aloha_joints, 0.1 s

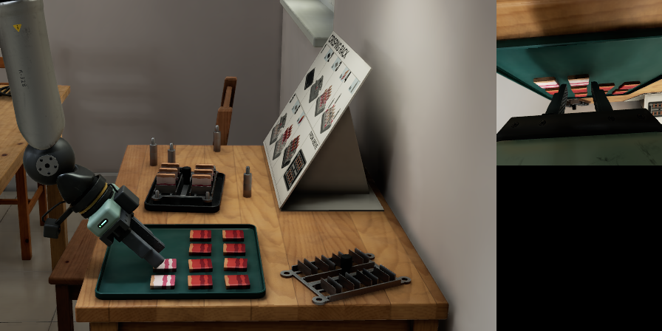R joints 33 42 3 129 -37 -36 6, 523 -181 32, 71 3 -71, -3 100 1, 40. Torso joints 581. Base. Camera 600 -1338 564, 6 95 -31, 100 -5 2
[0.568, 0.731, 0.050, 2.253, -0.645, -0.637, 0.105, 0.37, 0.581, 0.000, 0.000, 0.000]

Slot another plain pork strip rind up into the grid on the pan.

[0.563, 0.754, 0.044, 2.247, -0.635, -0.652, 0.091, 0.37, 0.581, 0.000, 0.000, 0.000]
